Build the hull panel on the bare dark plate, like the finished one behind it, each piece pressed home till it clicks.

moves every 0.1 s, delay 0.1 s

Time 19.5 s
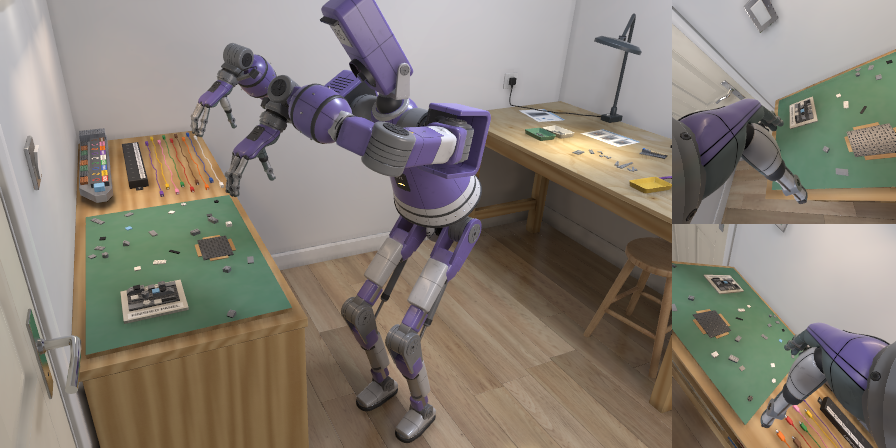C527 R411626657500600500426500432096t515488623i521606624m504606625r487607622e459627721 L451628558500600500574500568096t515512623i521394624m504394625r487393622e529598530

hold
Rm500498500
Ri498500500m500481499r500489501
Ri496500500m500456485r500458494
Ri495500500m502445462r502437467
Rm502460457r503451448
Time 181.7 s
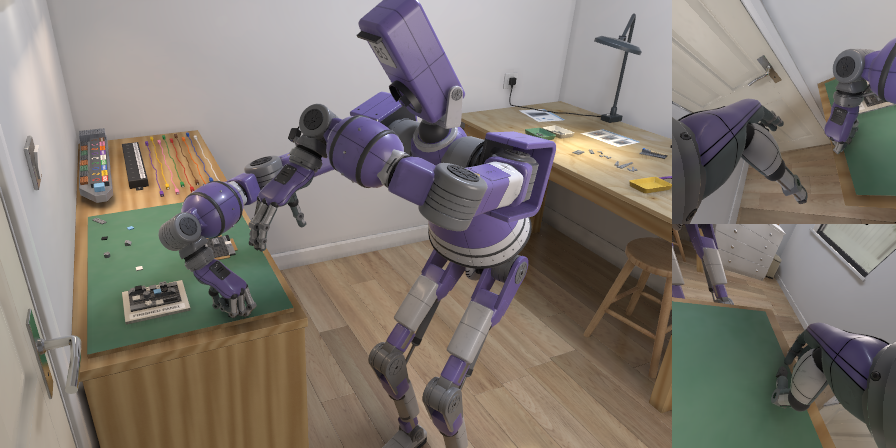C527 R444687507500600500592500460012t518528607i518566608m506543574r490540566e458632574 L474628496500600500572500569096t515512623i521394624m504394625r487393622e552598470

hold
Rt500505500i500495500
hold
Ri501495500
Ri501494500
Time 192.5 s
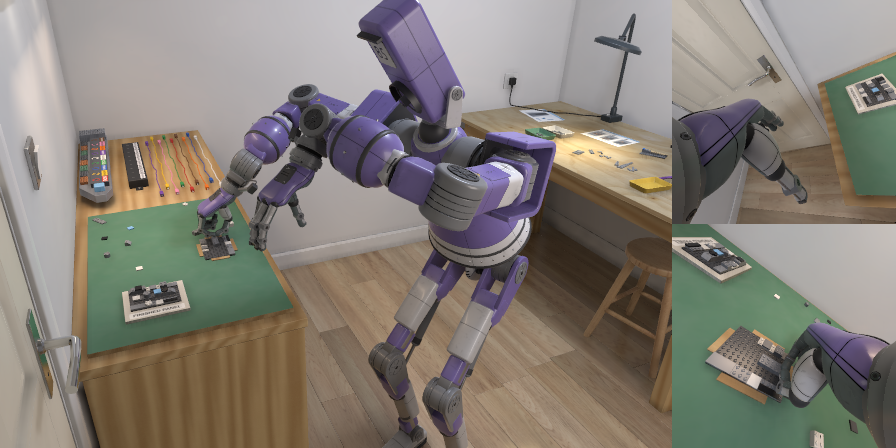C527 R417685594500600499406499466000t517540607i519551607m507543574r490540565e479610662 L474628496500600500572500569096t515512623i521394624m504394625r487393622e552598470

R502521501m500500497r500500497
R503521502t501508497i501493499r500501498
Rt502514493i502489496m500500497r500501498
Rt502516492i502487495m500500497r500500497
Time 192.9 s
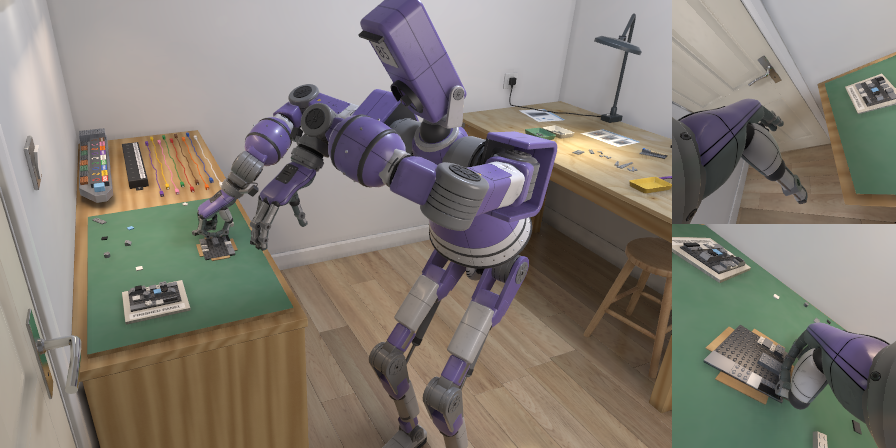C527 R417686594498600498406497467000t518539605i520550604m507543570r490541562e479610662 L474628496500600500572500569096t515512623i521394624m504394625r487393622e552598470

Rm500500497r500500497
R503518501
R503508501t501512495i501492498m500500501r500500501
R503498501t500500501i499503503m500500508r500499507
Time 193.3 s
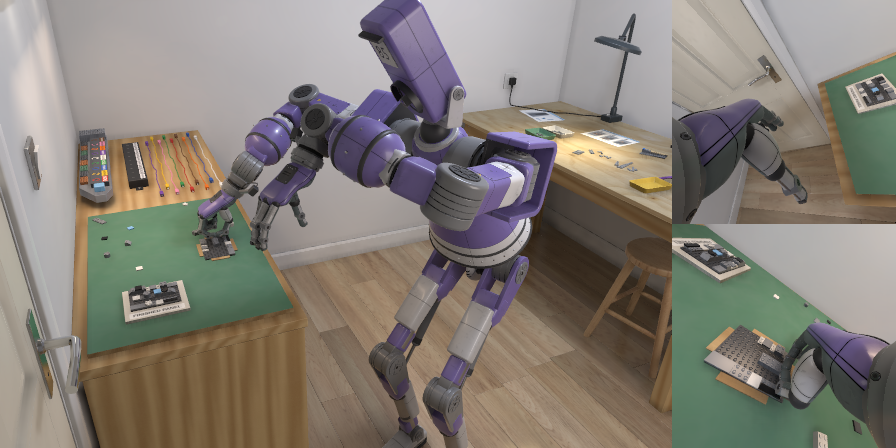C527 R417686594498600498406497467000t518539605i520550604m507543566r490541558e479610662 L474628496500600500572500569096t515512623i521394624m504394625r487393622e552598470

R501497501t501505497i500497499m500500505r500500505
R499499500t502511493i502490494m500501500r500501500
R499505500t502514491i503487492m500500497r500500497
R499512500t502513492i503488493m500500497r500500497
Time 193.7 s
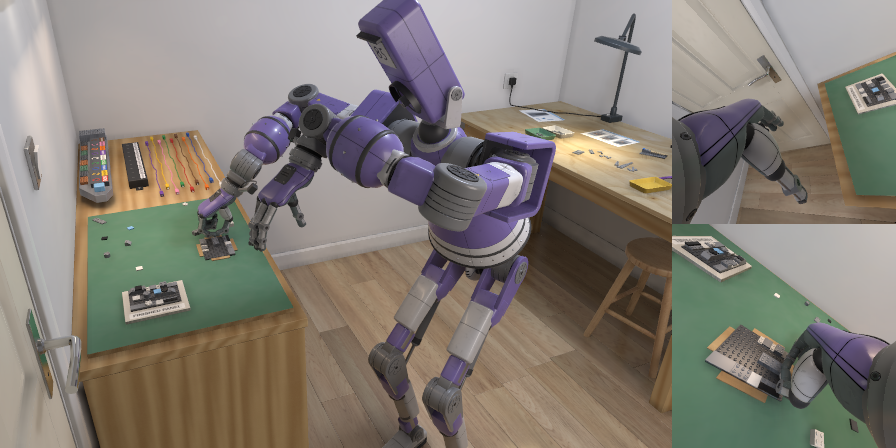C527 R417685595500600499406500466000t518540605i519551606m507543571r490541563e479609662 L474628496500600500572500569096t515512623i521394624m504394625r487393622e552598470

R500516500t502514492m500500497r500500497
R500520500m500500497
R501521501i502489494m500500497r500501497
R501520501t501511497i501492498m500500497
